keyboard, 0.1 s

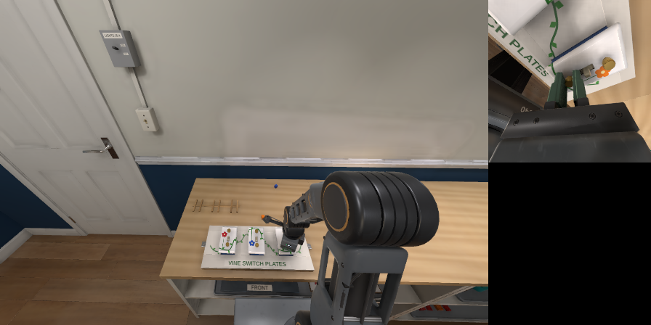R 174 657 323, 0 100 1, 38 -1 93, 14. Base. Camera 731, 0 60 80, 100 0 0

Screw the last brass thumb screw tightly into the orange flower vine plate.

> e13 x14
